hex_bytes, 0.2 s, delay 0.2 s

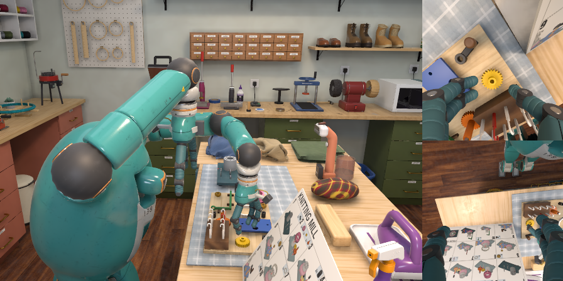R -59 322 741, 0 100 0, 9 0 100, 126, tips 0 -75 146, 12 74 147, -12 74 147. L 111 572 925, 0 100 0, -67 0 -74, 46, tips 0 33 145, 12 -30 146, -12 -30 146. Base. Camera 1540, 0 30 95, 100 -1 0

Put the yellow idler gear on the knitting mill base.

80080080080080080000080080080080080080080080080080480080B80080080099C800800800800800800800800800800800800
